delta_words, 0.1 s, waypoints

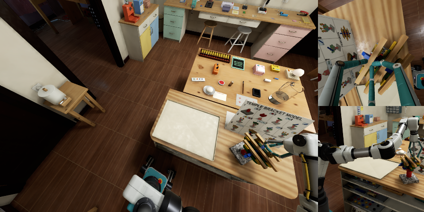R 690 723 94, 11 99 10, -91 14 -38, 10, tips 0 -18 199, 4 7 197, -6 7 197. Base. Camera 931, -1 88 48, 100 1 0

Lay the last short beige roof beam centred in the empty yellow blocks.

R right 1 down 1 tipaway 0 close 10t500511497i495493497m504494498 B500499500
